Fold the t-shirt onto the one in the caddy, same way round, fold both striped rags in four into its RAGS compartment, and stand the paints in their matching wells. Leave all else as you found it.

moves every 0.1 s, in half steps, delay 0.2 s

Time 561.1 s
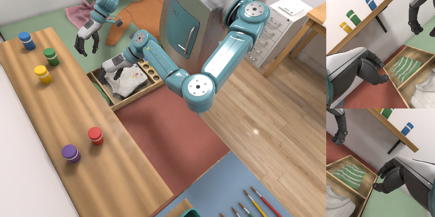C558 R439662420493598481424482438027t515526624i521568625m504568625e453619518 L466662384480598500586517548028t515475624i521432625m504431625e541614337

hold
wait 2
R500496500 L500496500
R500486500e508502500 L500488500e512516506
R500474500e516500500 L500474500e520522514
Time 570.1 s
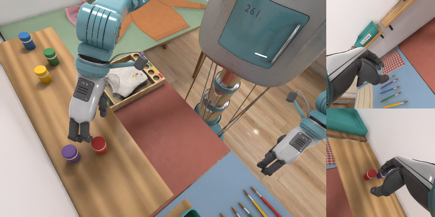C558 R472609305500600500462500408054t515512624i521581625m504581625e489578398 L590630293495600494570508571028t515475624i521432625m504431625e683589313

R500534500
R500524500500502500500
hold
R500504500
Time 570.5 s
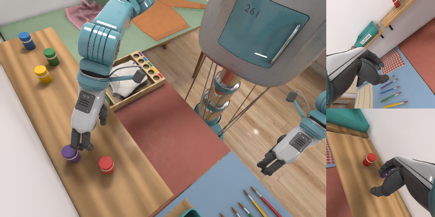C558 R472617304500600500462500408054t515512624i521581625m504581625e491581397 L590630293494600494570508571028t515475624i521432625m504431625e683589313

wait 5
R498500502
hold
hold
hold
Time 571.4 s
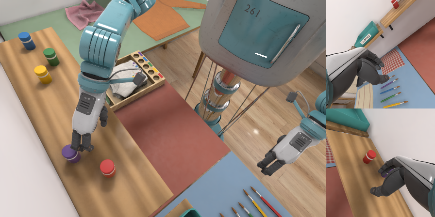C558 R472618304500600500461500408054t515512624i521581625m504581625e491581397 L590630293494600494570508571028t515475624i521432625m504431625e683589313

R500488500
R500476498500498500500
R502466498
R504464494500496500500
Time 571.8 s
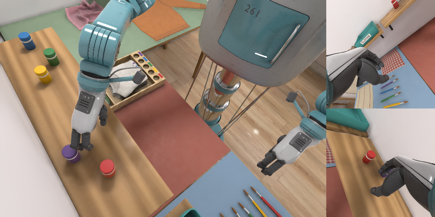C558 R472617304500600500461500408054t515512624i521581625m504581625e491581397 L590630293494600494570508571028t515475624i521432625m504431625e683589313

R508462486500492500500
R511466474500488500500
R519476460500484500500
R525484449500484500500
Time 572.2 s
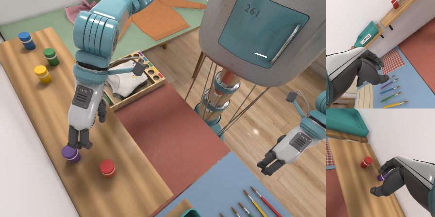C558 R473609302500600500465500406054t515512624i521581625m504581625e491577395 L590630293494600494570508571028t515475624i521432625m504431625e683589313

R525492449500484502500
R523498454500484502500
R521506458500486500500
R521510462500488500500
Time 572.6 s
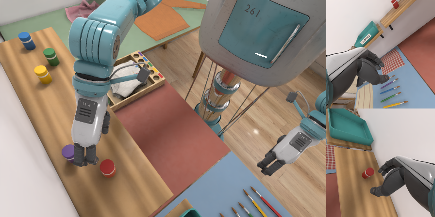C558 R478606292500600500477500403054t515512624i521581625m504581625e496572386 L590630293495600494570508571028t515475624i521432625m504431625e683589313

R517510470498490500500
R512510478498492500500
hold
R502502496
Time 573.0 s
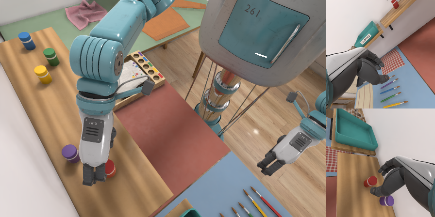C558 R482608284500600500486500401054t515512624i521581625m504581625e503567377 L590630293494600494570508571028t515475624i521432625m504431625e683590313

hold
R500500500
hold
R498506502
R500512502
R500520500
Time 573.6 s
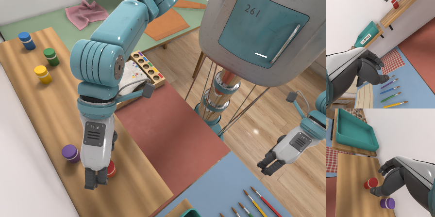C558 R482609283500600500487500401054t515512624i521581625m504581625e504566376 L590630293494600494570508571028t515475624i521432625m504431625e683589313

R500528500
R500532500
R498530502
R498524500
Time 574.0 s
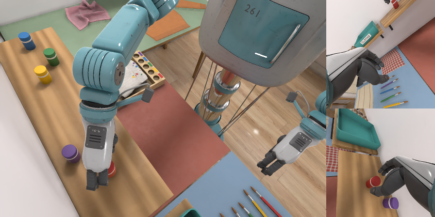C558 R482614284500600500487500401054t515512624i521581625m504581625e505568376 L590630293494600494570508571028t515475624i521432625m504431625e683589313

R500516500
R502508500
hold
hold
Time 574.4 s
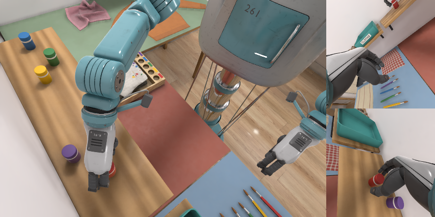C558 R482618284500600500487500401054t515512624i521581625m504581625e506569376 L590630293494600494570508571028t515475624i521432625m504431625e683589313

hold
Rt500506500i500495500m500495500
hold
Ri500495500m500495500
Rt500504500i500495500m500495500
Rt500504500i500495500m500495500
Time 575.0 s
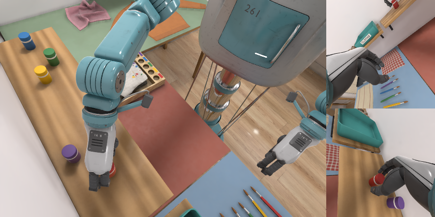C558 R482618284500600500487500401047t515516624i521578625m504578625e506570376 L590630293494600494570508571028t515475624i521432625m504431625e683589313

Ri500495500m500495500
Rt500504500i500495500m500495500
Rt500504500i500495500m500495500
Rt500504500i500495500m500495500
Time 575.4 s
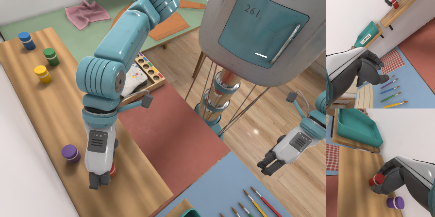C558 R482618284500600500487500401037t515521624i521572625m504572625e506570376 L590630293494600494570508571028t515475624i521432625m504431625e683589313

Rt500504500i500495500m500495500
Rt500501500i500497500m500495500
Rt500501500m500499500
Rt500508498i500495498m500499499
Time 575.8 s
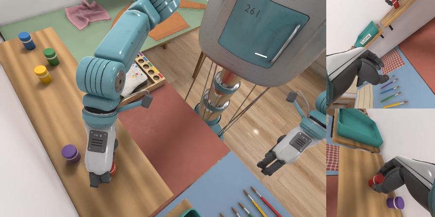C558 R482618284500600500487500401028t515524625i521567626m504566626e506570376 L590630293494600494570508571028t515475624i521432625m504431625e683589313

Rt501515496i500492497m500498498
Rt501518496i500490497m500496498
Rt501516496m500495498
hold
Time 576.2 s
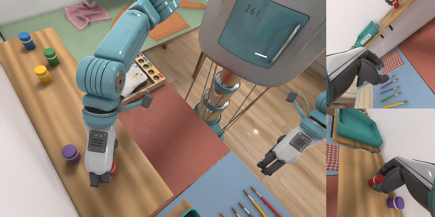C558 R482618284500600500487500401026t515525624i521566625m504566625e506570376 L590630293494600494570508571028t515475624i521432625m504431625e683589313

Ri499489497m500494498
hold
hold
hold
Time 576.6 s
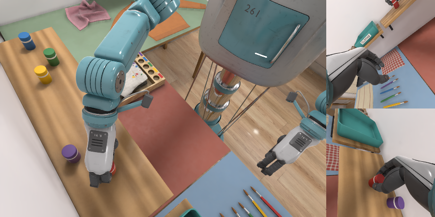C558 R482618284500600500487500401025t515526624i521566625m504566625e506570376 L590630293494600494570508571028t515475624i521432625m504431625e683589313

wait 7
R500484500
R500470504
R506460518500502500500
R517462540500506500500e451526551
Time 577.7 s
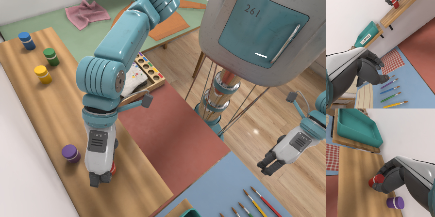C558 R482617284500600500487500401025t515526624i521566625m504566625e505570376 L590630293494600494570508571028t515475624i521432625m504431625e683589313

R525472566500508500500
R530484585502506500500
R528494591502506500500
R524502590500506498500
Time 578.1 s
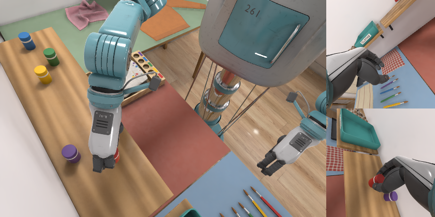C558 R485610291499600499483499401025t515526624i521566625m504565625e497574386 L590630293494600494570508571028t515475624i521432625m504431625e683589313

R518508590500506498500
R514510592502506498500
R512510592502506498500
R512512590500506500500
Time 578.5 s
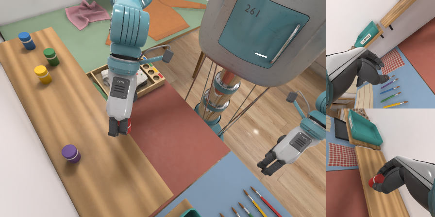C558 R490609311499600499479499402025t515526624i521566625m504565625e488583404 L590630293494600494570508571028t515475624i521432625m504431625e683589313

R510514588500506500500
R506516586502504498500
R500522584502504498500
R498528584
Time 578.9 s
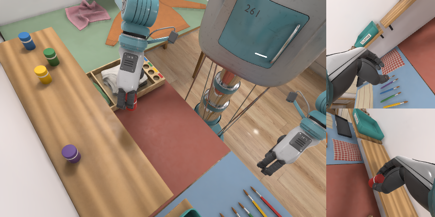C558 R493612330499600499474498403025t515526624i521566625m504565625e484587421 L590630293494600494570508571028t515475624i521432625m504431625e683589313

R496534584502504500500
R494536584500504500500
R492540582500504500500e498462596
R492544582500504500500
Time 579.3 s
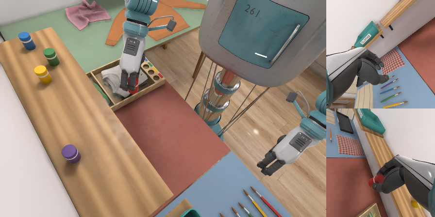C558 R492617348499600499472499404025t515526624i521566625m504565625e482586441 L590630293494600494570508571028t515475624i521432625m504431625e683589313

R494546580502504500500
R498548578502504498500
R500548576500504498500
R503548574500504500500
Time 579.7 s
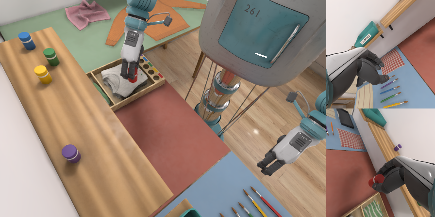C558 R491627366499600499469499405025t515526624i521566625m504565625e483576461 L590630293494600494570508571028t515475624i521432625m504431625e683589313

R507548574500504500500
R511550572500504500500
R513552572502504500500
R513554574502506500500
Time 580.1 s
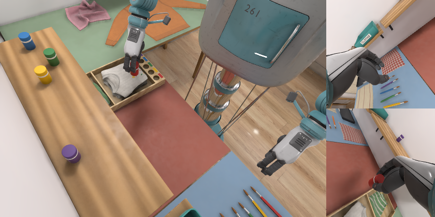C558 R492637382500600499466499406025t515526624i521566625m504565625e484562472 L590630293494600494570508571028t515475624i521432625m504431625e683589313

R513556574500506500500
R515558572500506500500
R521558566
R525558562500504500500
